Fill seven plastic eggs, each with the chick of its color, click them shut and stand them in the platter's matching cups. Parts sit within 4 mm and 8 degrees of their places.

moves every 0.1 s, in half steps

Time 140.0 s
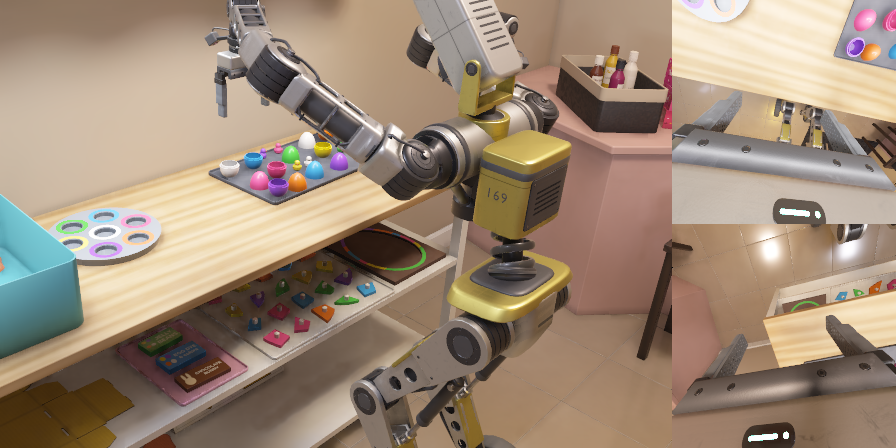C527 R616658742500600500431500427110e562606693 L460636649500600500569500572110e481594582

hold
B500500503
B500500511
B500500522
L499500498 B500500533
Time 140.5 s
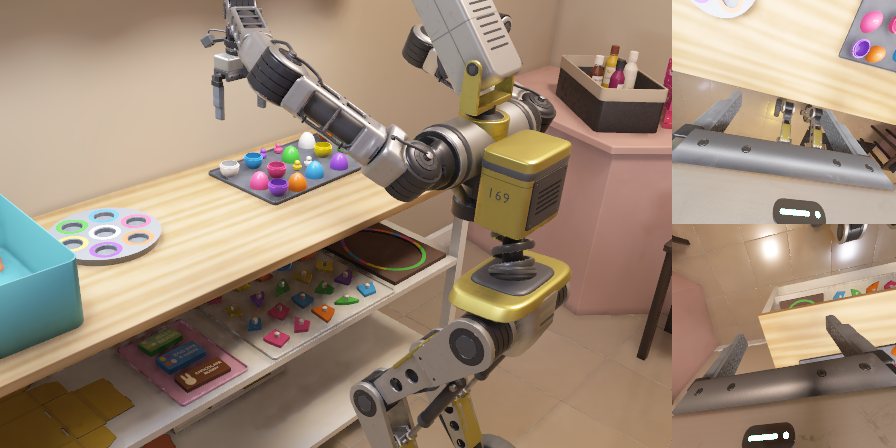C527 R610658743500600500435500424110e560606692 L458636643500600500566500575110e482594578

R497500499 B500500543
L499500498 B500500553
L499500498 B500500561
B500500568
R498500501 L501500497 B500500573
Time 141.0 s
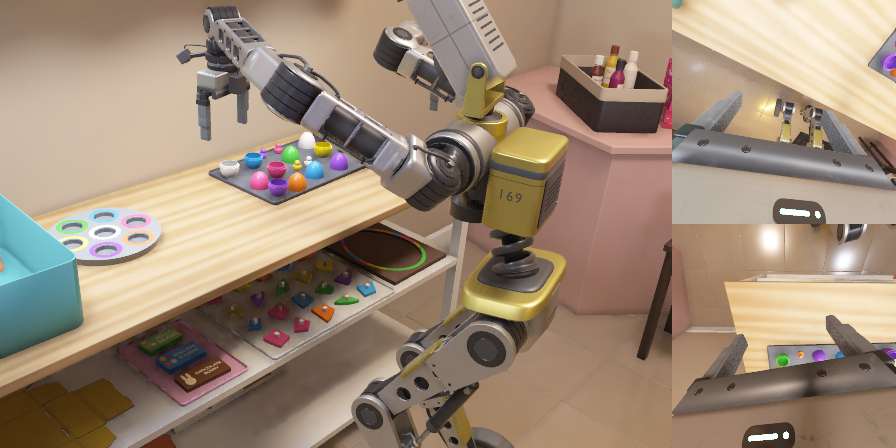C527 R579658744500600500453500412110e543606684 L453636613500600500548500588110e490594556

B500500577
B500500579
B500500580
B500500579
B500500577
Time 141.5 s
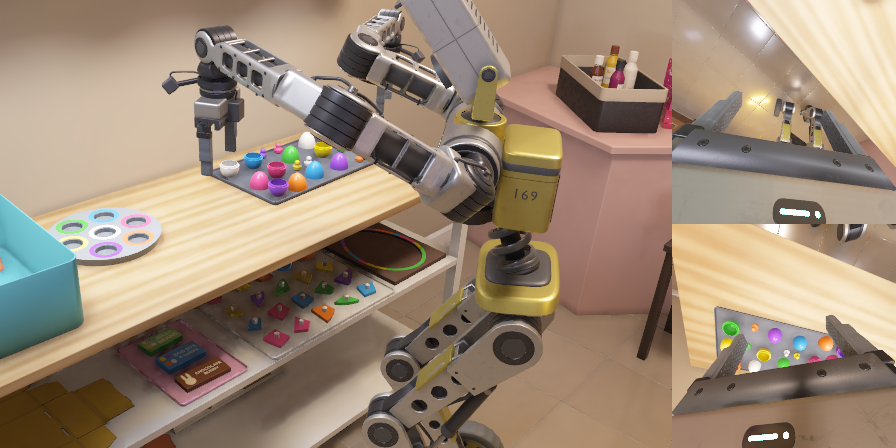C527 R539658734500600500480500402110e522607667 L457636572500600500520500598110e509594529

B500500573
B500500567
B500500559
B500500551
L498500501 B500500543
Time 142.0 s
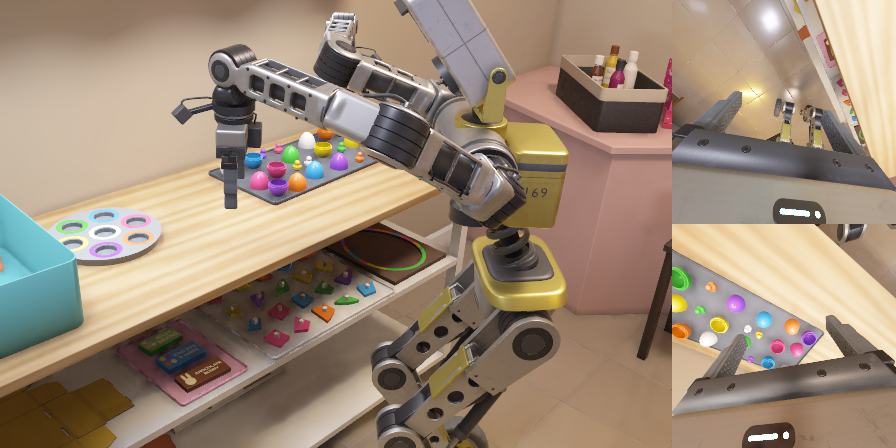C527 R511658719500600500503500400110e509607649 L468636543500600500497500600110e530594511

R503500501 B500500533
L499500503 B500500522
B500500510
R501500502 L499500503 B506500509
R501500502 B520500521
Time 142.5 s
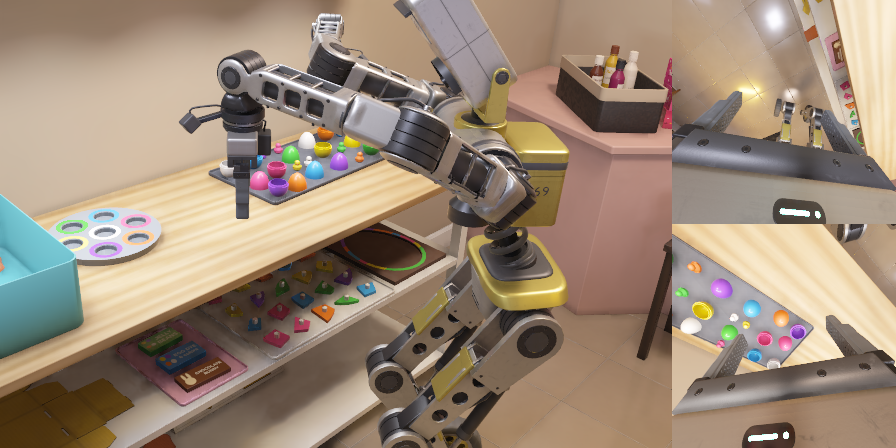C527 R503658714500600500510500401110e506606642 L471635535500600500491500600110e536594507

B536501538
R494502497 L495504496 B547502551
R495500496 B551503555
B546502551
B534501538
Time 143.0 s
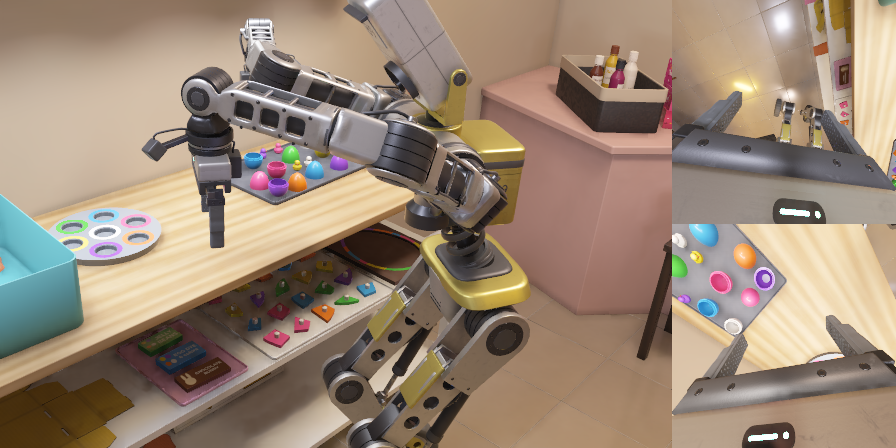C527 R460658691500600500528500404110e478606623 L461636510500600500473500596110e531594495

B517501520
R505500504
L502496504
R502500504
hold
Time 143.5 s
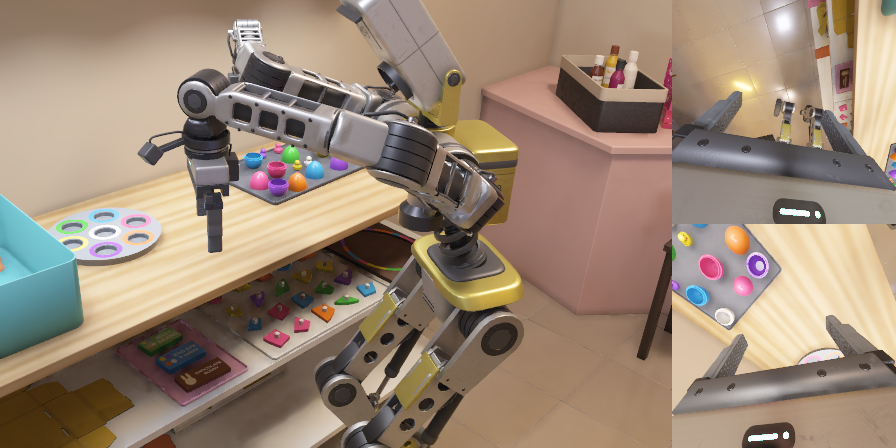C527 R457658689500600500530500404110e473607619 L461635508500600500471500596110e531594493

hold
hold
hold
R500504513
R500508530500502500500
R501518556500506500500
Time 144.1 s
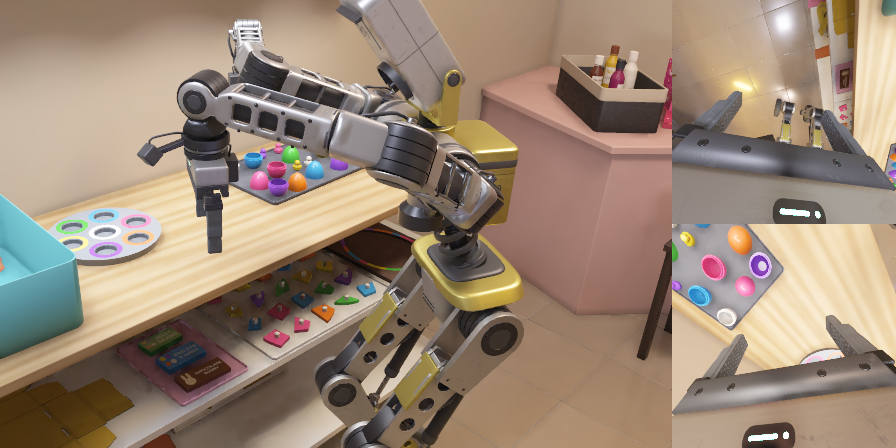C527 R457659692500600500529500404110e472607622 L461635508500600500471500596110e531594493

R503526580500508500500
R502532597500510500500
R502538601500510500460
R502546601500512500460
R503552598500512500460
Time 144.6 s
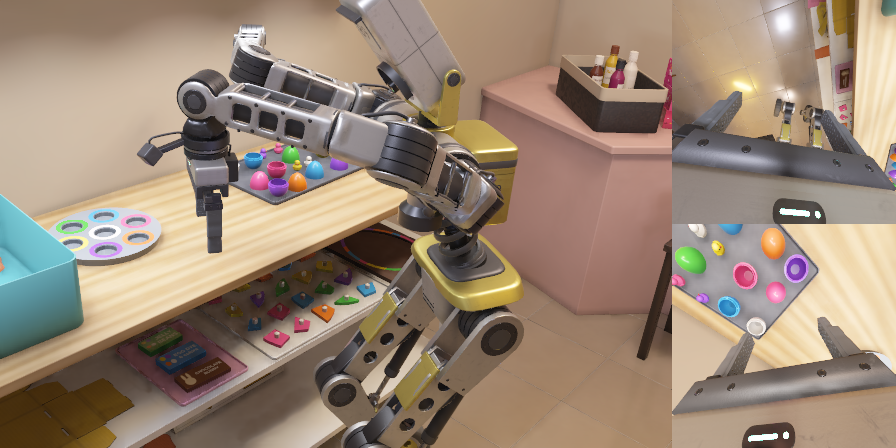C527 R458668717500600499520499402074e465610645 L461635508500600500471500596110e531594493

R503554598501514502460
R502554597503514501467
R502554597503512501500
R502556597500512500500
R501554599500512500500
